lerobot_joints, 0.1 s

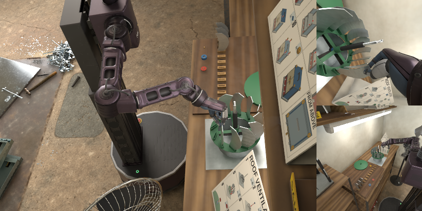R joints 86 98 -93 117 41 -53 25, 424 -495 223, 11 -51 -85, 99 5 10, 0, tips 13 34 104, 14 44 105, 5 38 54, -9 36 48, -18 34 44. Torso joints 754. Base. Camera 379 -1284 1356, -13 62 -77, 98 -2 -18
{"j1.pos": 85.7, "j2.pos": 98.3, "j3.pos": -92.9, "j4.pos": 116.5, "j5.pos": 41.2, "j6.pos": -53.2, "j7.pos": 24.7, "grip.pos": 0, "thumb_x.pos": 13.1, "thumb_y.pos": 34.2, "thumb_z.pos": 103.9, "index_x.pos": 13.8, "index_y.pos": 44.3, "index_z.pos": 105.4, "middle_x.pos": 5.2, "middle_y.pos": 37.6, "middle_z.pos": 54.1, "ring_x.pos": -8.8, "ring_y.pos": 35.9, "ring_z.pos": 48.1, "little_x.pos": -18.1, "little_y.pos": 34.1, "little_z.pos": 44.1, "t1.pos": 753.8, "forward.pos": 0.0, "left.pos": 0.0, "turn_left.pos": 0.0}

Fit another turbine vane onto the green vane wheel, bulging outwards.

{"j1.pos": 85.5, "j2.pos": 98.6, "j3.pos": -93.1, "j4.pos": 116.4, "j5.pos": 41.1, "j6.pos": -51.8, "j7.pos": 24.3, "grip.pos": 0, "thumb_x.pos": 14.7, "thumb_y.pos": 41.7, "thumb_z.pos": 101.2, "index_x.pos": 14.8, "index_y.pos": 36.8, "index_z.pos": 102.6, "middle_x.pos": 5.2, "middle_y.pos": 37.6, "middle_z.pos": 53.9, "ring_x.pos": -8.9, "ring_y.pos": 36.0, "ring_z.pos": 47.8, "little_x.pos": -17.7, "little_y.pos": 34.1, "little_z.pos": 44.3, "t1.pos": 753.8, "forward.pos": 0.0, "left.pos": 0.0, "turn_left.pos": 0.0}
